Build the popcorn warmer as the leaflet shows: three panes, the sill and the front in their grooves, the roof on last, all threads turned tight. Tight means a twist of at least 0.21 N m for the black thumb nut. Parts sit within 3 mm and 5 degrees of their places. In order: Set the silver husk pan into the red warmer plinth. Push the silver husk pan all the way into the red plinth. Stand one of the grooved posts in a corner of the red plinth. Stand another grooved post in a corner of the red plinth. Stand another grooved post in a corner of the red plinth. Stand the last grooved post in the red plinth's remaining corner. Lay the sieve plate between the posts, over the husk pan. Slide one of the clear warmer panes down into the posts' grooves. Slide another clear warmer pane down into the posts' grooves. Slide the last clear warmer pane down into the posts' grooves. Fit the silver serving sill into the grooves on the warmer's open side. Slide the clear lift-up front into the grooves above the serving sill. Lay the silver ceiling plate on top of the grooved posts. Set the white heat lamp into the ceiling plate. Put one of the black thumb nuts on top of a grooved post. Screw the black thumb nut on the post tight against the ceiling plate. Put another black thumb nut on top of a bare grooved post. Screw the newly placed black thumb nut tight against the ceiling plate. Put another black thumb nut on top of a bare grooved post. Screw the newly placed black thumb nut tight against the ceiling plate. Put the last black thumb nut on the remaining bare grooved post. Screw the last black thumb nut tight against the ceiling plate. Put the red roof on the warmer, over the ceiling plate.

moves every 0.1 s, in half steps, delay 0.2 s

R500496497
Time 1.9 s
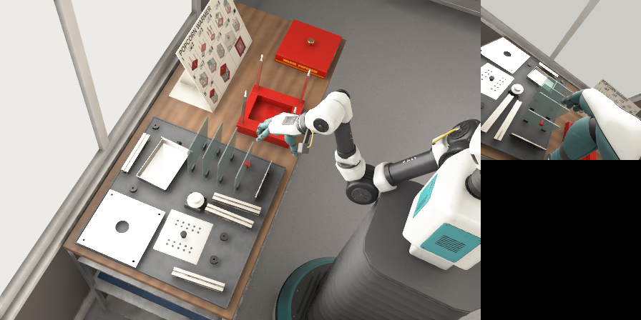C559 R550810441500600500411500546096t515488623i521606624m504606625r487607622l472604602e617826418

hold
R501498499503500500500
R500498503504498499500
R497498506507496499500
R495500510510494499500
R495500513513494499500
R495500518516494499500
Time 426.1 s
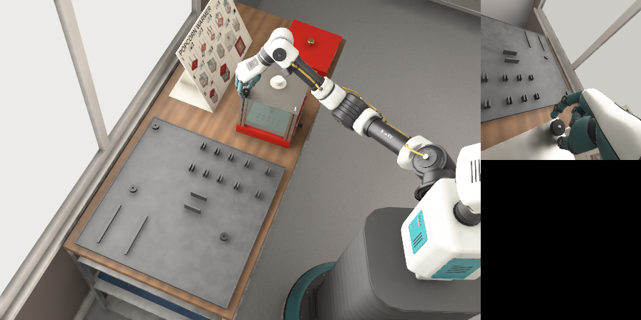C559 R532839514499600500406499466005t499534624i532561625m507545569r490541563l479540556e614818479

Rt513509499i493490497
Rt513509499
Rt514509498i493490495
Rt515510497i493490495
Rt516511497i493490495
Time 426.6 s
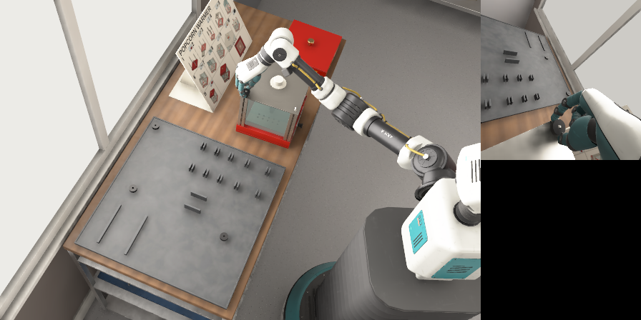C559 R532839514499600500406499466003t501535624i527560625m507545569r490541563l479540556e614818479

Rt517512496i494489495
Ri495488496
Rt516515495i495487495
Rt516516496
Rt511498500i495503500
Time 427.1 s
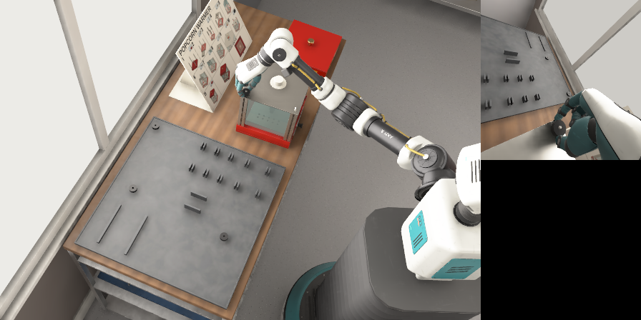C559 R532839513499600500406499466009t505530624i520563625m507545569r490541563l479540556e614818479

Rt511496500i497506500
Rt510496500i498506500
Rt500498500i504503500
Rt490501500i511499500
Rt484506500i515495500
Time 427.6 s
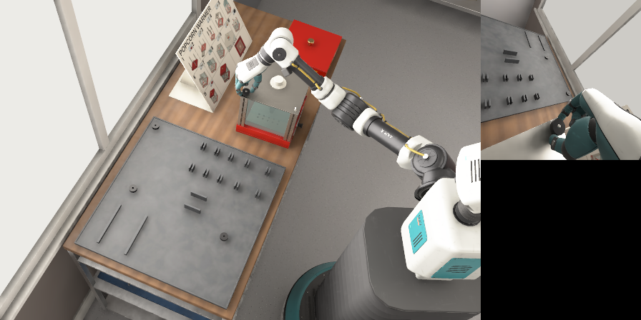C559 R532839514499600500406499466017t515525624i516570625m507545569r490541563l479540556e614818479

Rt485508500i513492500
Rt494510500i505491499
Rt505512500i497488498
Rt512515498i493486496
Rt514510499i493489496
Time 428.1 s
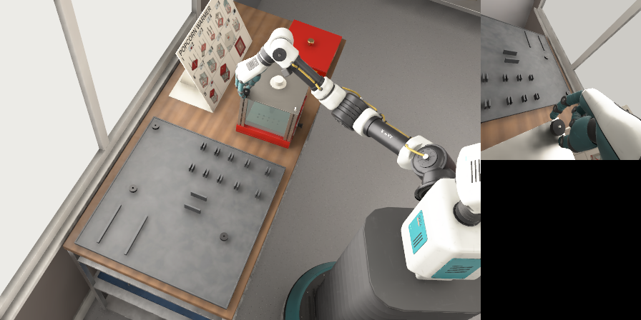C559 R532839514499600500406499466003t500535624i530560624m507545569r490541563l479540556e614818479

hold
Rt513510498i493489496
Rt513510497
Rt515511496i493489495
Rt516512496i493489495
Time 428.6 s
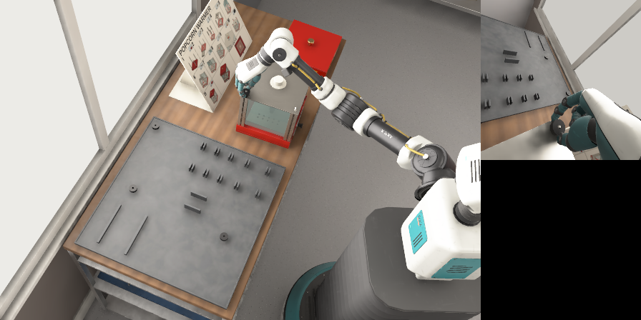C559 R532839514499600500406499466004t502534624i527560625m507545569r490541563l479540556e614818479

Rt516513496i493489495
Rt516514496i494488495
Rt516514496
Rt513514497
Rt513508499i499493498
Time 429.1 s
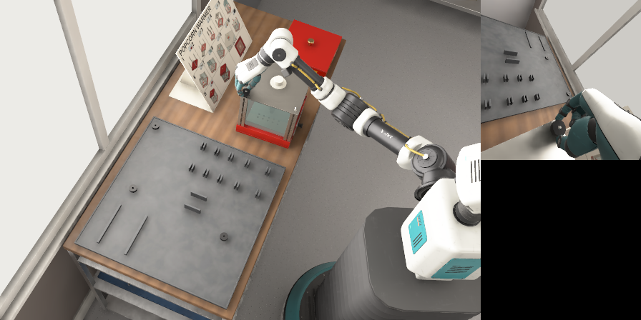C559 R532839513499600500406499466008t504531623i517564625m507545569r490541563l479540556e614818479

Rt511497500i499502500
Rt510493500i499506500
Rt508494500
Rt503497500i500503500
Rt499499500i501501500
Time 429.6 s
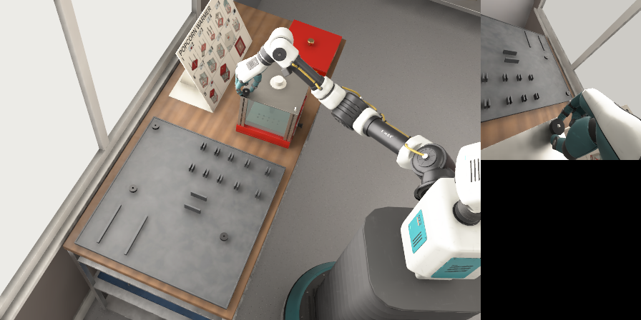C559 R532839514499600500406499466016t516526624i515569625m507545569r490541563l479540556e614818479

hold
Rt501500500i499500500
Rt500499501i500500501m500499504r500500502l500500501
Rm499500502r500499503l500500502
Rt499498500i500501500m499500502
Rm500500502l500500502
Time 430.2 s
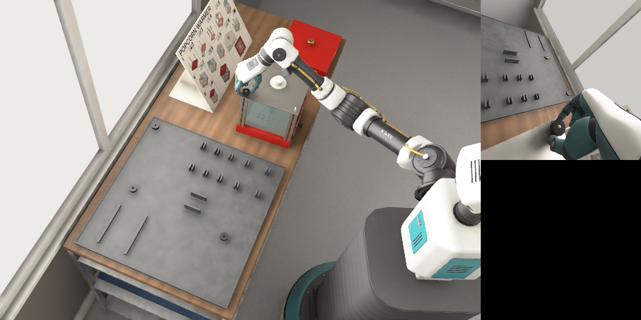C559 R532839514499600500406499466019t516524624i515570626m506544571r490540565l479540557e614818479

R500496497t500503500i500497500m500499503r500500501l500499502
Rt500504500i500496500
hold
R503496497t500504500i500495500
Rt500499500i500495500
Ri500495500
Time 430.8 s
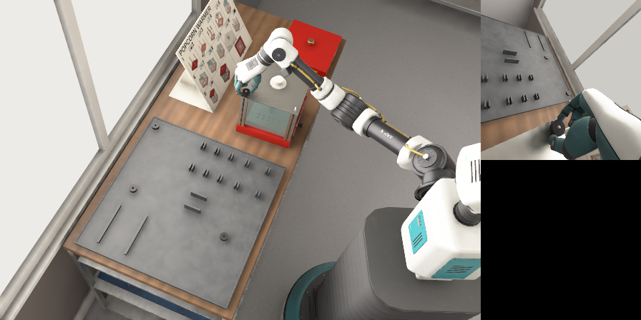C559 R532839514499600500406499466014t516526624i515567625m506543574r490540566l479539559e613818479

Rt500507498i501493498r500500499
Rt501521494i503481493m500500497r500500497l500500498
Rt502529490i504474489l501500497
R503494497500512500500i504474489m500500497r500500497
R503494497500528500500t502530489i505472488m500500497r500500497l501501497
R504496496500538500500t502531488i504471487m500500497r500500497
R504494496501540501500t504531488m500500497r500500497l500500498
